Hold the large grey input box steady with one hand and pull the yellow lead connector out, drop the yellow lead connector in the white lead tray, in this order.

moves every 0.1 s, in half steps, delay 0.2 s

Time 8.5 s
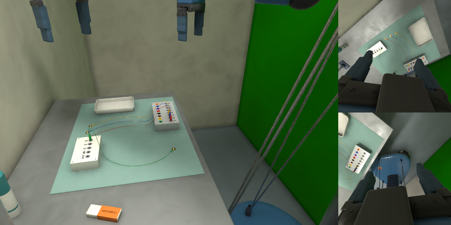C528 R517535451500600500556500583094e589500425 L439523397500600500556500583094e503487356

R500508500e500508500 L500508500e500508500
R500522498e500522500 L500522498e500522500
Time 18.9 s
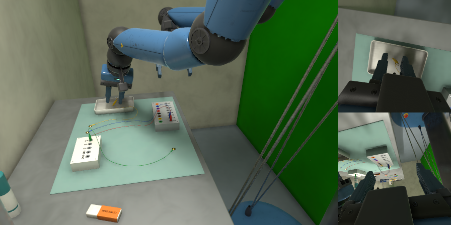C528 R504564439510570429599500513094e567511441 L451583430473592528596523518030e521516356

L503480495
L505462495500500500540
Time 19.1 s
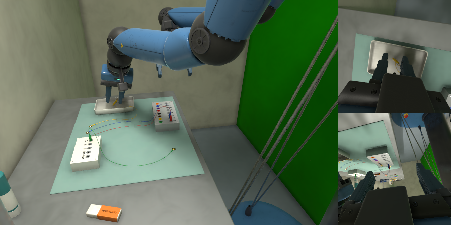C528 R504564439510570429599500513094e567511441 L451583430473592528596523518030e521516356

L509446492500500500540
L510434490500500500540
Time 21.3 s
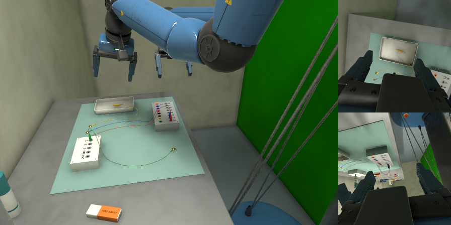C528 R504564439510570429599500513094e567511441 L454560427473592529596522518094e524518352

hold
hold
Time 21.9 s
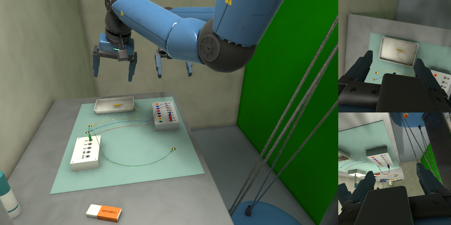C528 R504564439510570429599500513094e567511441 L454560427473592529596522518094e524518352

hold
hold
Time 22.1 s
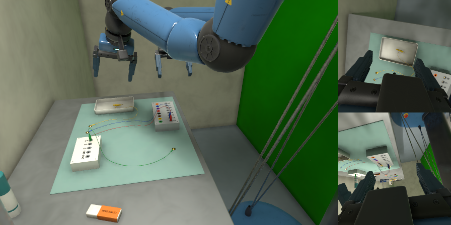C528 R504564439510570429599500513094e567511441 L454560427473592529596522518094e524518352

done
